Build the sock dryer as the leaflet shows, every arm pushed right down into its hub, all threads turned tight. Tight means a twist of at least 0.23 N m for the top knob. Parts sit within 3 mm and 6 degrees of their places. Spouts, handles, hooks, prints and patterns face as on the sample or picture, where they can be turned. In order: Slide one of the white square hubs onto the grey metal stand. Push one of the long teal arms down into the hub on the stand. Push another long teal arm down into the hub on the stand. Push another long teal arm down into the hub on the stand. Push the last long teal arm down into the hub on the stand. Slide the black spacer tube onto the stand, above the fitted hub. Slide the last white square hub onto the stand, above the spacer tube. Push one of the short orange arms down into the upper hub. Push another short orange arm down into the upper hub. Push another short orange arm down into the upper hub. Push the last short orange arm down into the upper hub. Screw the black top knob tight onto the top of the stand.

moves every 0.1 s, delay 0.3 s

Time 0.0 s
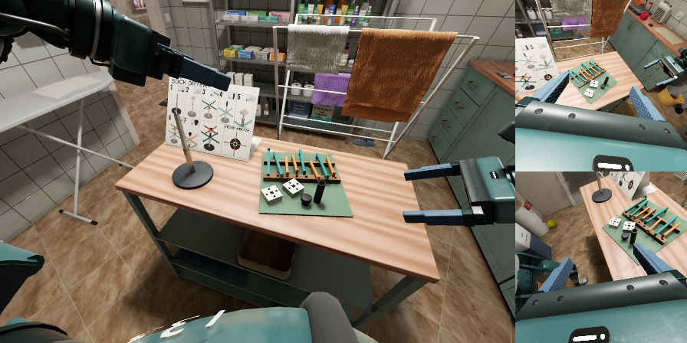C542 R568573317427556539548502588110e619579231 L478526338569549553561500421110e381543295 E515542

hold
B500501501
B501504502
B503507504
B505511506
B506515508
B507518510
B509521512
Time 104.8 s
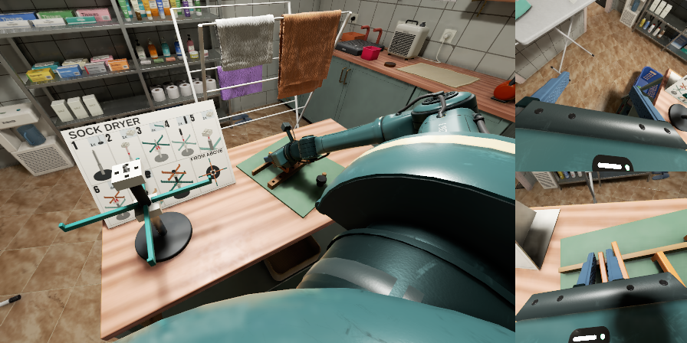C544 R507627405448564557574500568019e582547334 L356557217438564546559500580110e424516125 E457544

hold
hold
R500488500
R499475499
R495465495500501500500
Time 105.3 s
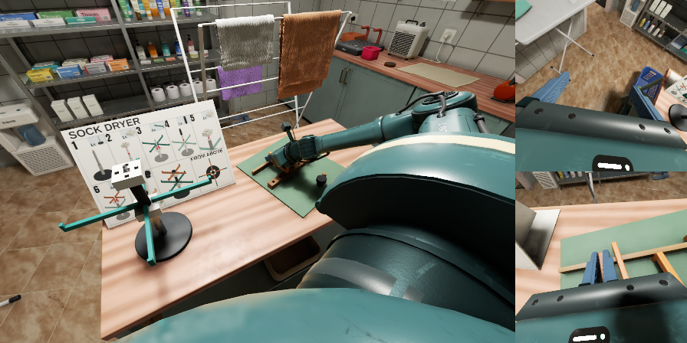C544 R507626405448564557574500568008e582547334 L356557217438564546559500580110e424516125 E457544

R490460489
R483458481500502500500
R478460475
R474463472500502500500
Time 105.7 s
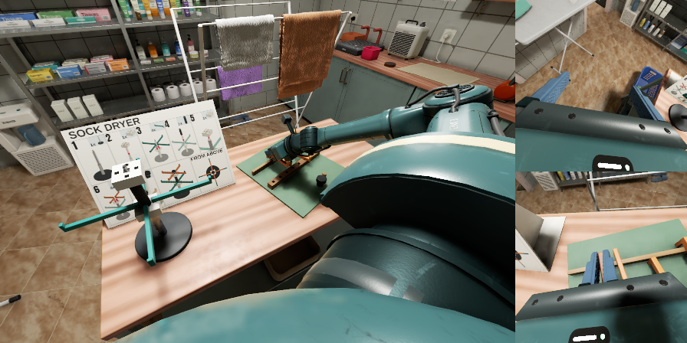C544 R506617404449564557574500567008e585543332 L356557217438564546559500580110e424516125 E457544

R472466469499502500500
R471469468500502500500
R471471467500502500500
R470472467500503500500
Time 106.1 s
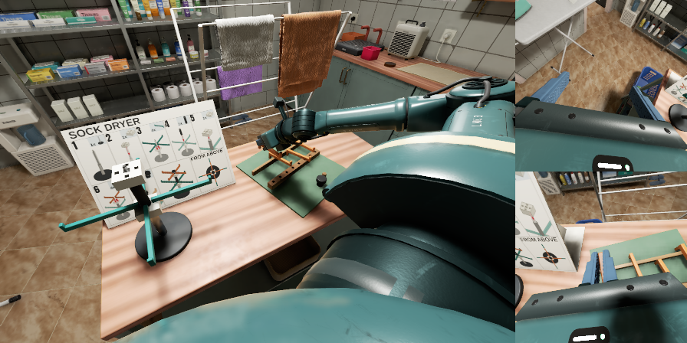C544 R497600393451565558576499565008e588540330 L356557217438564546559500580110e424516125 E457544

R470474466500503500500e480500517
R469475465500502500500e474497520
R469476465500503500500
R469477465500503500500
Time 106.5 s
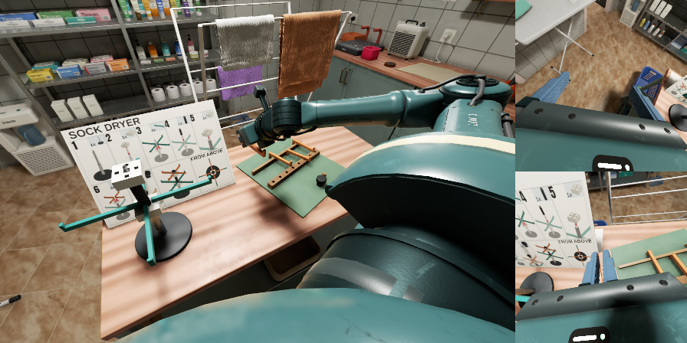C544 R485586379453565560578499562008e584540333 L356557217438564546559500580110e424516125 E457544

R468478464500503500500
R468479463500503500500
R467480463500503500500
R467481463500504500500e436490513 Le500500500
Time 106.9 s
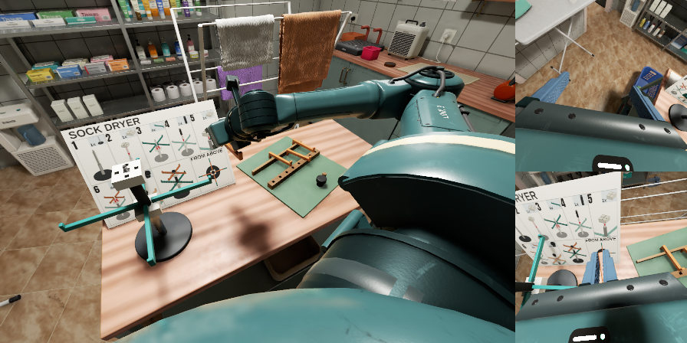C544 R471575363455564562581499559008e570539342 L356557217438564546559500580110e424516125 E457544

R467482463500504500500e433486506
R467483462500504500500e433486500
R466485461500504500500e434477493
R465488462500505500500e436464484
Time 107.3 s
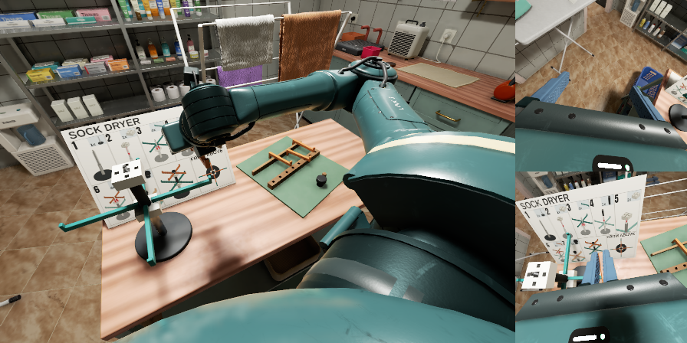C544 R457567347458564564584500555008e545537350 L356557217438564546559500580110e424516125 E457544

R466491464500506500500e442459477
R472497472500506500500e454470477
R479503483500506500500e468483482
R489504493e484492490
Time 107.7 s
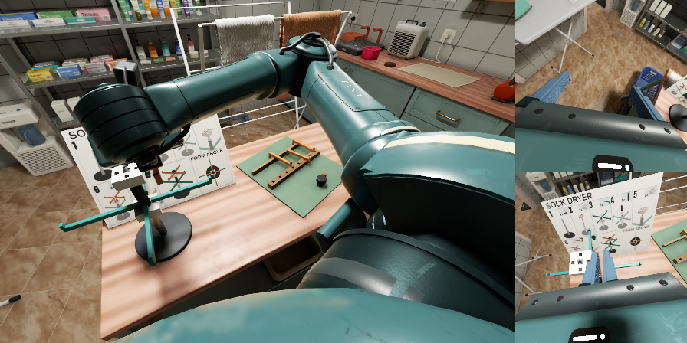C544 R443560330463564567587499549008e516526347 L356557217438564546559500580110e424516125 E457544

hold
hold
hold
R500503502500497500500e505498502
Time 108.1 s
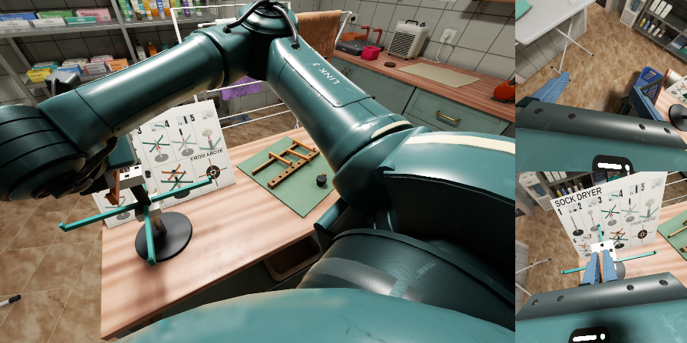C544 R433560321469564570591499541008e501517339 L356557217438564546559500580110e424516125 E457544

R500505504500495500500e510496504
R500506504500495500500e509495503
R500506503500496500500e507495502
R500508502e503499501
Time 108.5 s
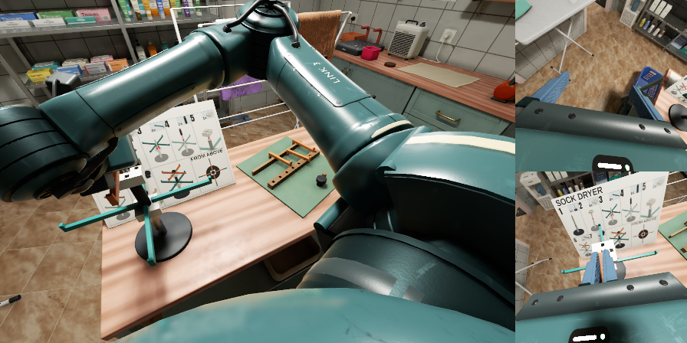C544 R433561322467564569590499543008e501517339 L356557217438564546559500580110e424516125 E457544

R500511500
R500510499500503500500
R500508500500507500500
R499508500
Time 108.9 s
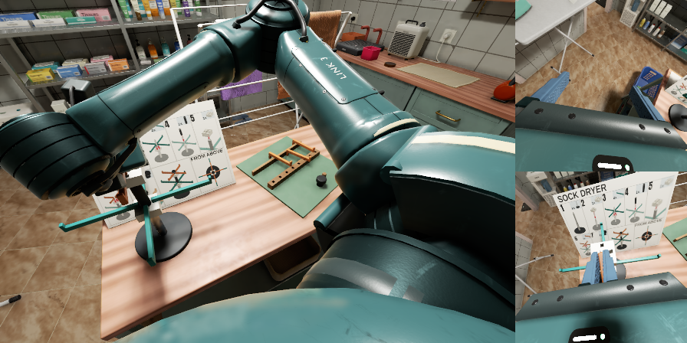C544 R433564323464564567588499548008e504515340 L356557217438564546559500580110e424516125 E457544

hold
R500506501498500499500
hold
R500507501
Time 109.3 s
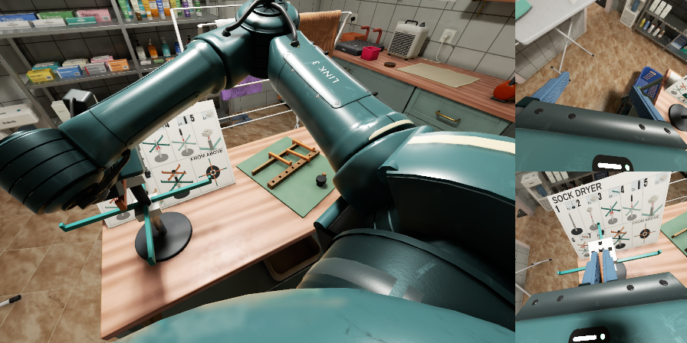C544 R433565323467563571591500542008e501516339 L356557217438564546559500580110e424516125 E457544

R500510501498500499500
R499514501
R499518501497500498500
R499521501496499497500
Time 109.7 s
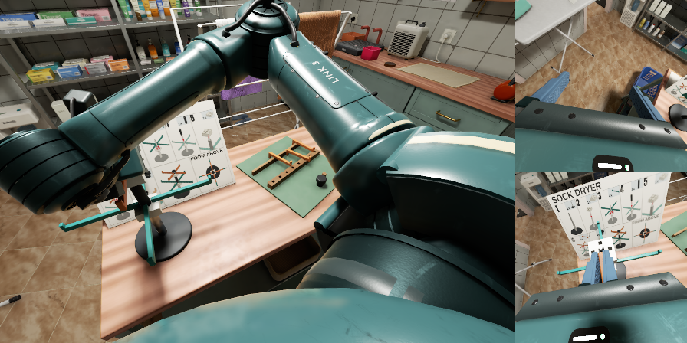C544 R433566323467563570591500542008e501516339 L356557217438564546559500580110e424516125 E457544

R499521501
R500520501
R500519501
hold
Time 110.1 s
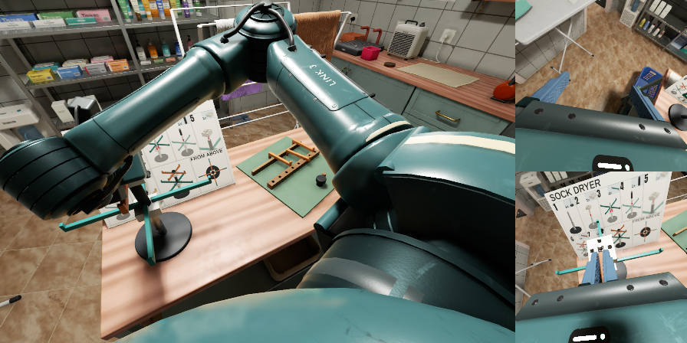C544 R433568323468564570591500542008e500518339 L356557217438564546559500580110e423516125 E457544

hold
R499510501495500497500
R499502501496500498500
R499498501497500499500
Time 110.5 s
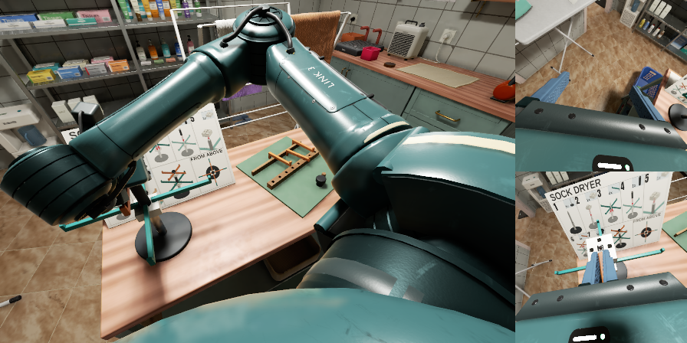C544 R433569323467562571591500542008e500519340 L356557217438564546559500580110e423516126 E457544

R499496501
hold
hold
R500499500
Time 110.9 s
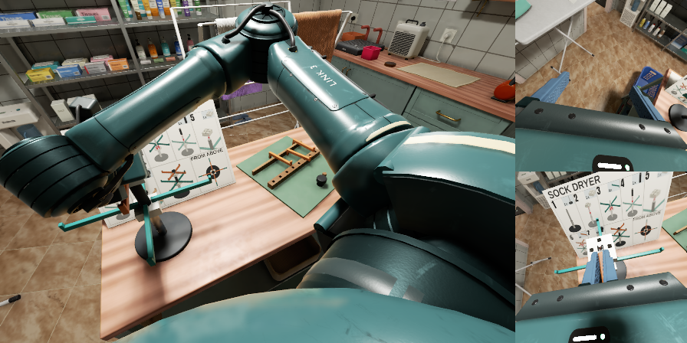C544 R433568323468565569591500542008e501518339 L356557217438564546559500580110e424516125 E457544

hold
R500500500
R500505500
R500509500
R500505500
R500501500500500500511
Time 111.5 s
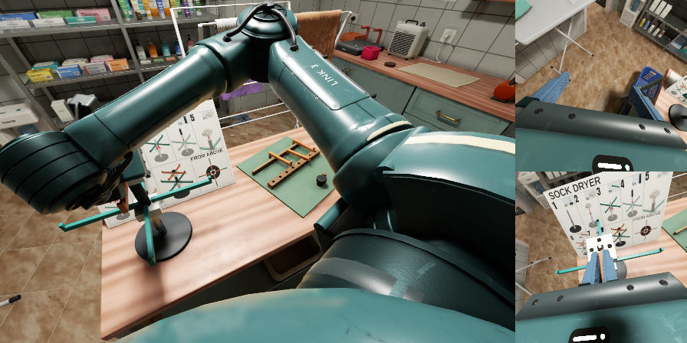C544 R433568323468565569591500542008e501518339 L356557217438564546559500580110e424516125 E457544

hold
hold
R500500500
hold
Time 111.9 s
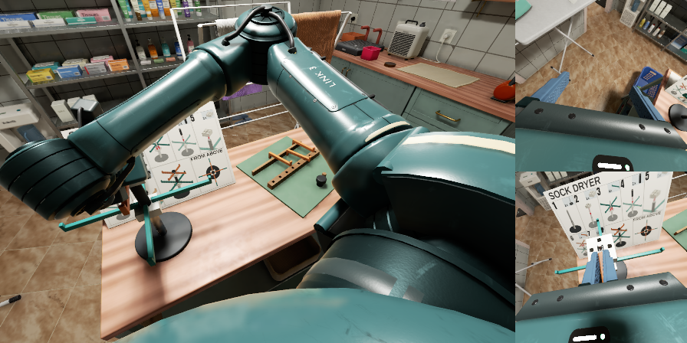C544 R433569323467564570591501542010e501519339 L356557217438564546559500580110e424516125 E457544

hold
R504489492499500499500e500486496
R510479487498499499500e504472492
R522484498495497498500e526478505
R533496516492495496500
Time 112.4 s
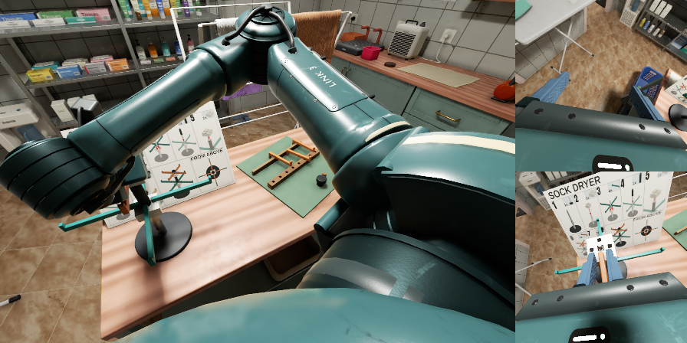C544 R433569323467564569591501542019e501519339 L356557217438564546559500580110e424516125 E457544

R537508529492494496500
R535515535493494496500
R533518536494495496500
R532519537494496496500
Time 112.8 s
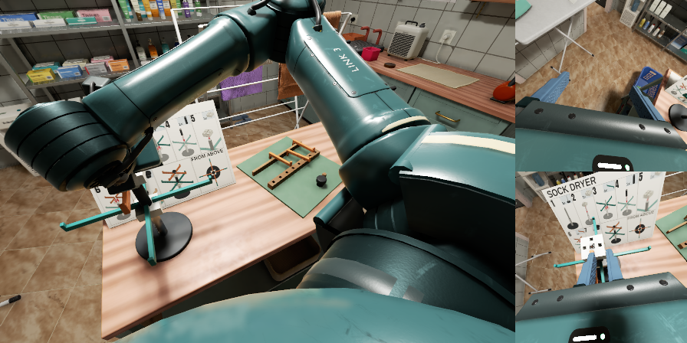C544 R442563323467570563589500546019e512512342 L356558217438564546560500580110e424516125 E457544

R533520539495497497500
R532520539495497497500
R532521538495496496500
R531521537495496497500
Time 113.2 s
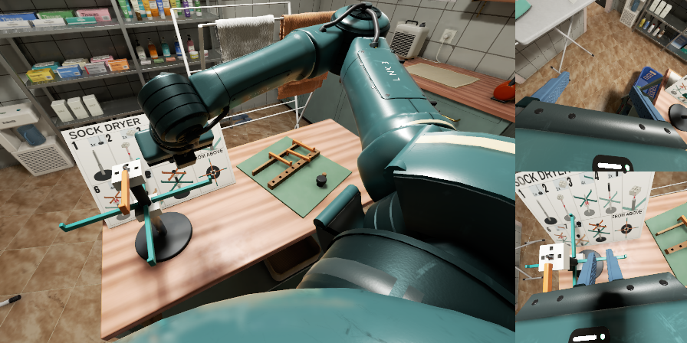C544 R457571339466578553585500553019e540520348 L356558217438564546560500580110e424516125 E457544

R531521537496496497500
R531521537496496496500
R531522537496497496500
R532522538496497497500
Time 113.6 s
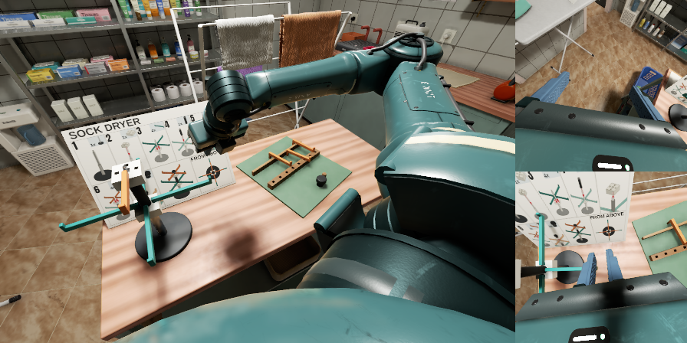C544 R471580356467583545582501558019e563529345 L356558217438564546560500580110e424516125 E457544

R532522537496496497500
R531522537496496496500
R530523536496496496500
R530524536496496496500
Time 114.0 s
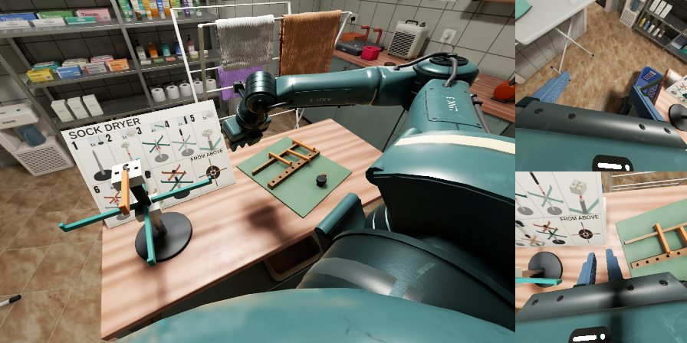C544 R484589372470587538579501562019e575535339 L356558217438564546559500580110e424516125 E457544

R531524536496496496500
R530525536495496495500e492499505 Le500501500
R529527535495495495500
R525528533496495495500
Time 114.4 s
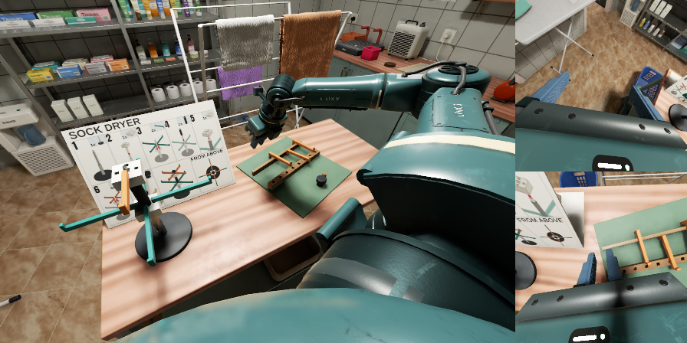C544 R498599389472591530575501566019e579537337 L356558217438564546559500580110e424516125 E457544

R519528525496496494500
R510522516497497495500
R504513508
R501504502500499499500
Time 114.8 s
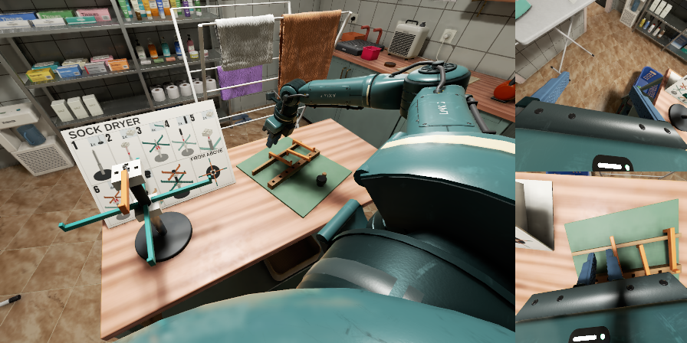C544 R510611404477595521570501571019e573538341 L356557217438564546559500580110e424516125 E457544

hold
hold
R498508502
R497516503
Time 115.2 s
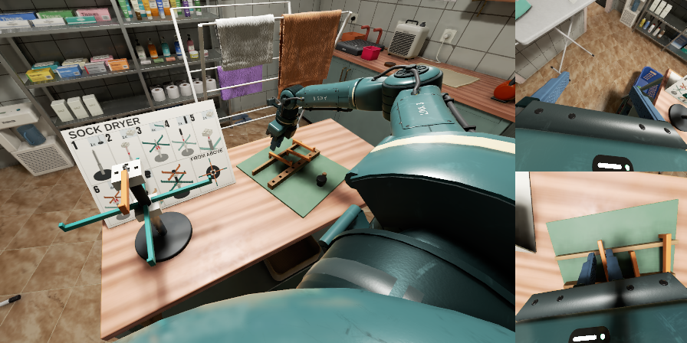C544 R513618408481597517568501574019e567539343 L356557217438564546559500580110e424516125 E457544

R496518504
R496516504
R496513503501500500500
R498511502
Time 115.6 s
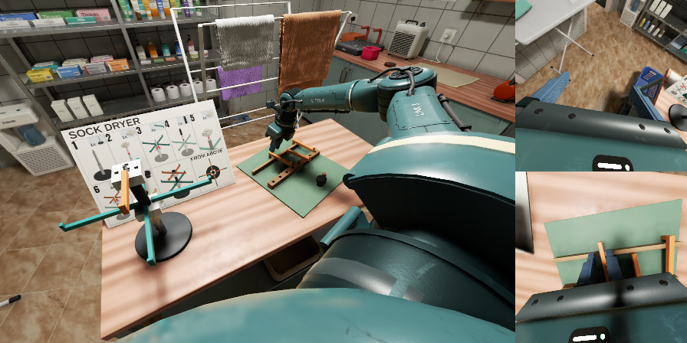C544 R512621409481597517568500574019e565540344 L356557217438564546559500580110e424516125 E457544

R499507501
hold
hold
R500500500500500500481
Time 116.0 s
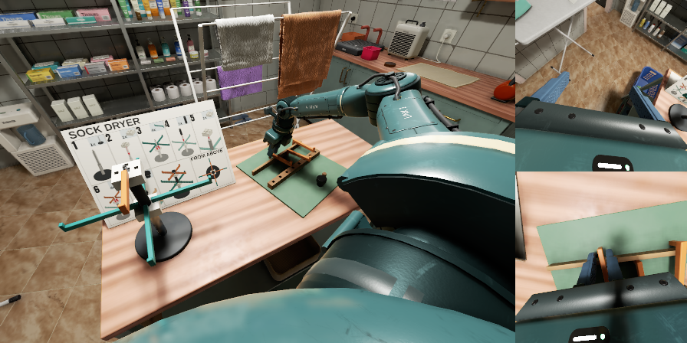C544 R510627410481597518568500574019e562543346 L356557217438564546559500580110e424516125 E457544

hold
hold
hold
hold
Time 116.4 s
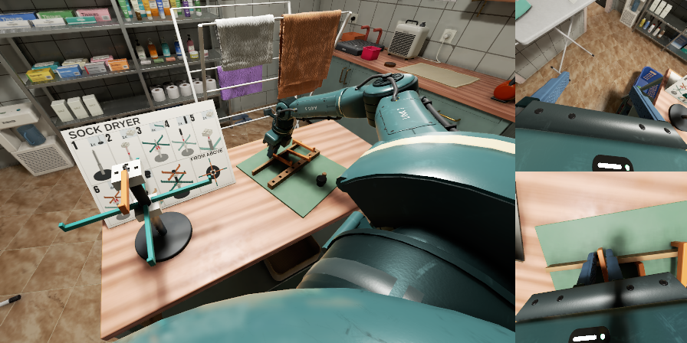C544 R510628410481597518568500574015e561543346 L356557217438564546559500580110e424516125 E457544

hold
R500487500
R499474499500501500500
R494465493500507500500
R488462486500514500500
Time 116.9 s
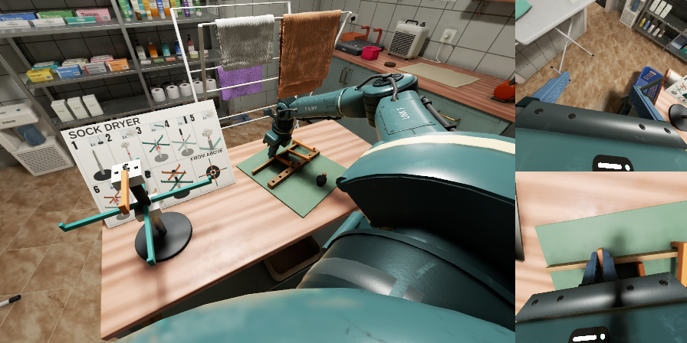C544 R510628410481597518568500574008e561543346 L356557217438564546559500580110e424516125 E457544

R482460479500518500500e509482496 Le500500500
R479460475499519500500
R476461473499519500500
R475463472499519500500
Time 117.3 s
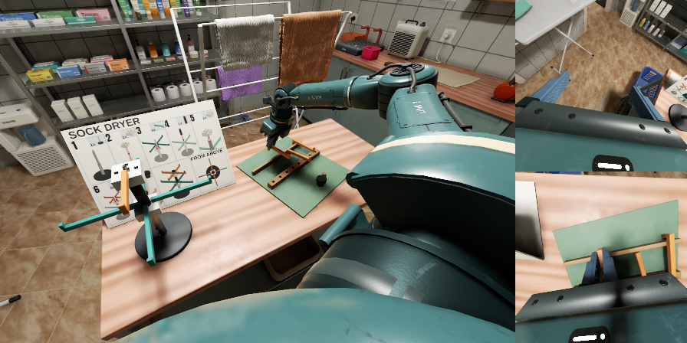C544 R508614407483596520575500566008e566538344 L356557217438564546559500580110e424516125 E457544

R473466471500519500500
R471467470500519500500
R470468469500520501500
R470471468499519501500e476483506
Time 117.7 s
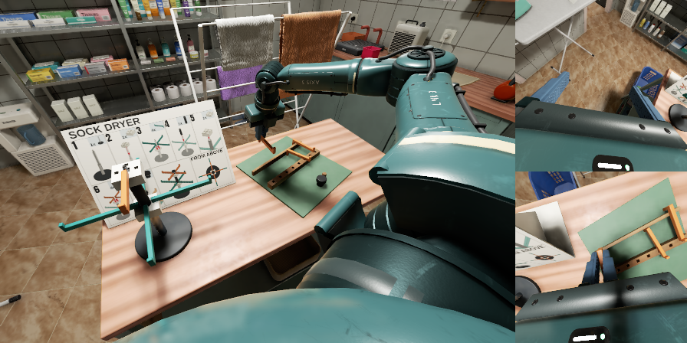C544 R498596396489597524591500542008e567532343 L356557217438564546559500580110e424516125 E457544

R468471467499519500500
R467473468500520500500
R465475467500520500500
R465477466499519500500
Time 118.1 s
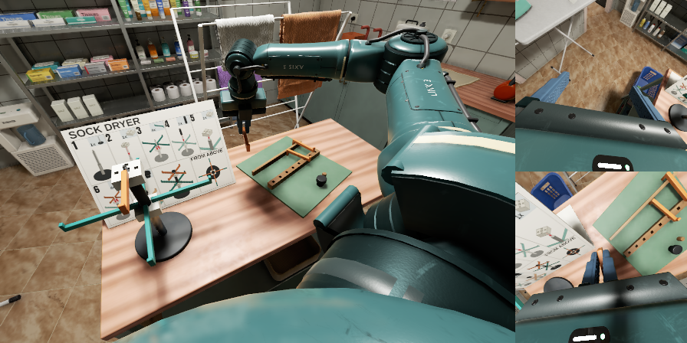C544 R485582382496596526599500514008e559526346 L356557217438564546559500580110e424516125 E457544

R465478467500519500500e459480498
R464480466500519501500e457479495
R464483466500519501500
R463484466500520500500
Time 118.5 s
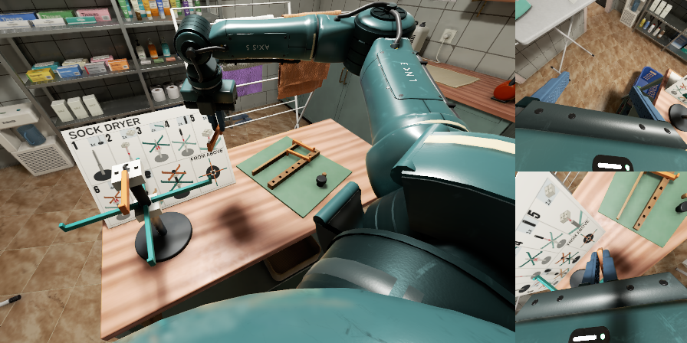C544 R471571367504597526599500485008e543518347 L356557217438564546559500580110e424516125 E457544

R463486466500520500500
R462489466500519500500
R463492467500519501500
R463494468500519501500
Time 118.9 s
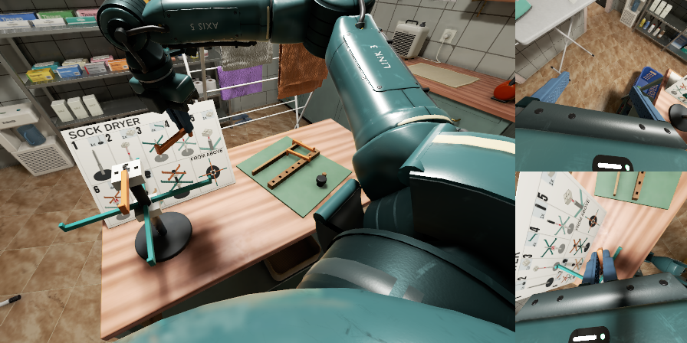C544 R455563352511596524590500457008e524510344 L356557217438564546559500580110e424516125 E457544

R464496469500519501500e458495476
R466499471500519501500e462491472
R470502475500519501500e466496474
R475505479500518500500e472500476
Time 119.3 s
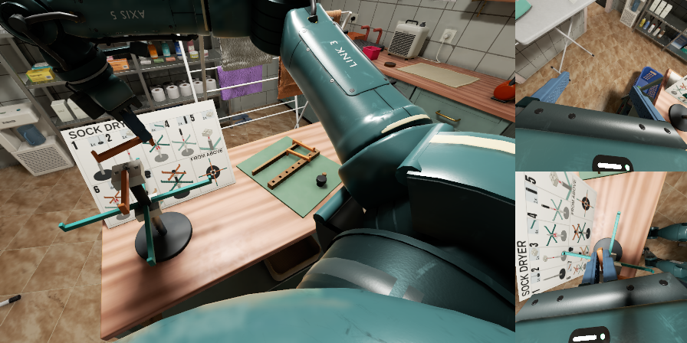C544 R438559337518597519574500433008e503508337 L356557217438564546559500580110e424516125 E457544

R485508486500515500500e481499483
R493507493500511501500e492499492
R498504498500506501500
hold
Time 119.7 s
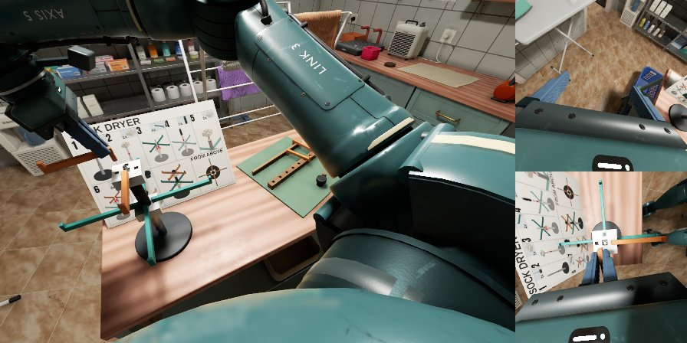C544 R425560326523596513552500414008e488506325 L356557217438564546559500580110e424516125 E457544

hold
hold
R503502500500503500500
R505504501500505500500
R505505501500504500500
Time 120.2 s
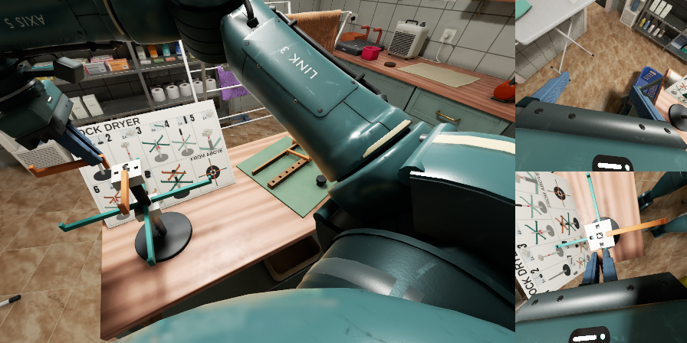C544 R423562324523597511542500409008e486506323 L356557217438564546559500580110e424516125 E457544

R503506501500503500500
R502508500
R501510500
R500510500500496500500
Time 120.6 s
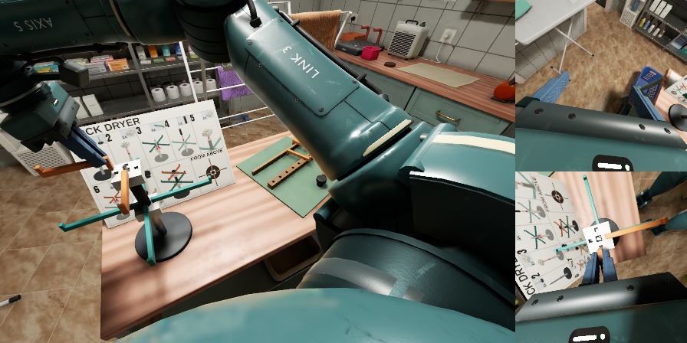C544 R425563324524597510538500407008e487506324 L356557217438564546559500580110e424516125 E457544

R500509500499493500500
R500509500499495500500
hold
hold
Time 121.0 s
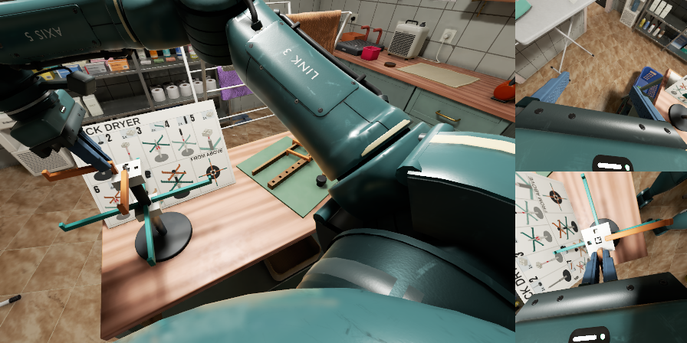C544 R425566324524597511538501408008e487507325 L356557217438564546559500580110e424516125 E457544

R500512500
R500517500500499499500
R500520500
R500522500499500499500
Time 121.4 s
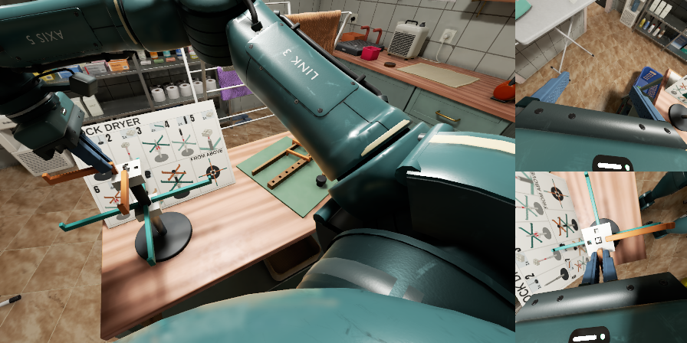C544 R425567324523597511542501409008e487507325 L356557217438564546559500580110e424516125 E457544

R500523500498500499500
R501523500
R501523500
hold
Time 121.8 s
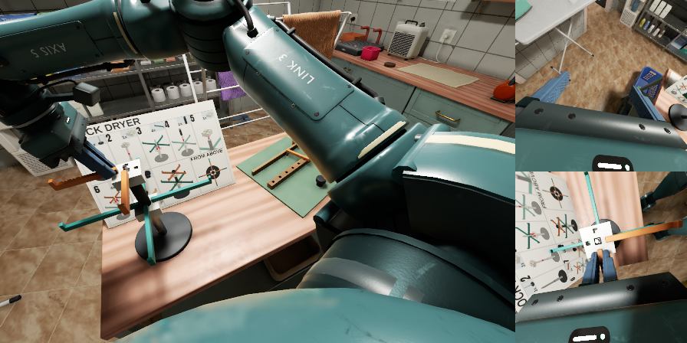C544 R425570324525596512542501409008e486509325 L356557217438564546559500580110e423516125 E457544

hold
R500512501
R500502501497500502500
R500498500
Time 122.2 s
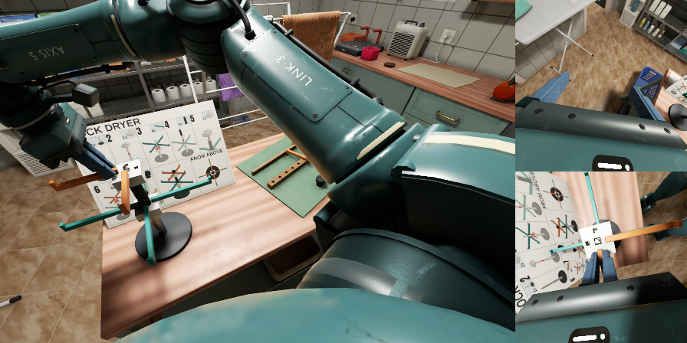C544 R425571325525596513543501410008e485509325 L356557217438564546559500580110e423516126 E457544

R500496500
R500496500
R500497500500501500500
hold
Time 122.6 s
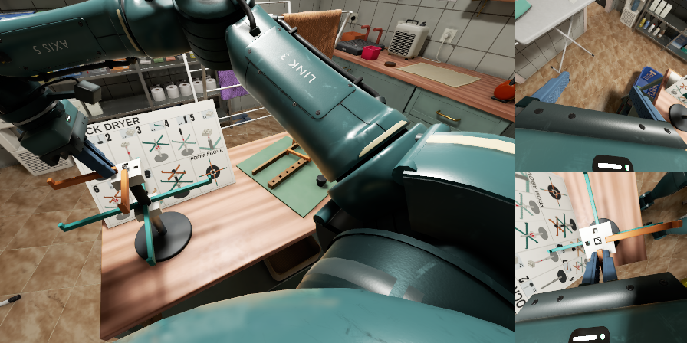C544 R425570324524597510543499410008e487509325 L356557217438564546559500580110e424516125 E457544

hold
R500505500
R500509500
R500505500
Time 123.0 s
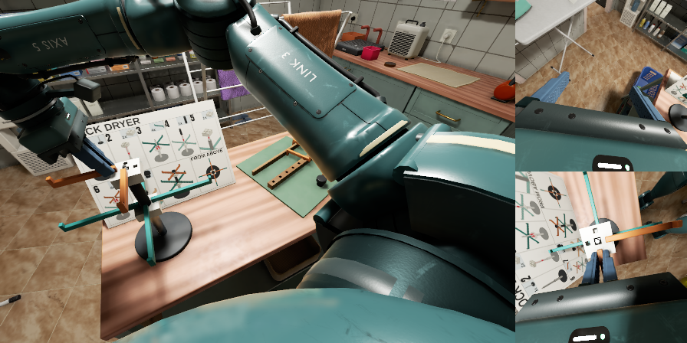C544 R425569324524597510542499409008e487508325 L356557217438564546559500580110e424516125 E457544

R500501500500500500511
hold
hold
hold
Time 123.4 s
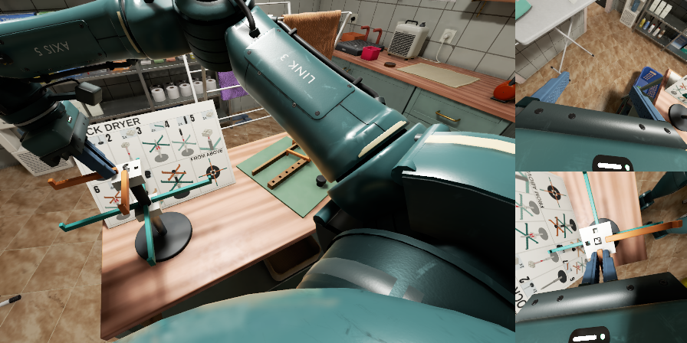C544 R425570324524596510542499409010e486509326 L356557217438564546559500580110e424516125 E457544

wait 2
R498485499
R499471501500498500500
R515473512501492498500
R534484525502486496500
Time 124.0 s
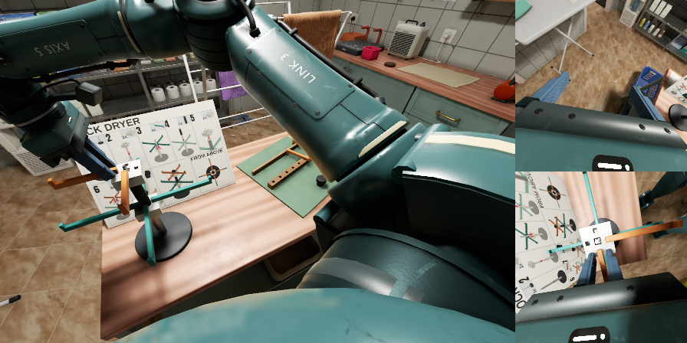C544 R425570324524597510542499409019e487509326 L356557217438564546559500580110e424516125 E457544

R544494532503484496500
R546500533503483496500
R546504533503483495500
R545507533503483495500
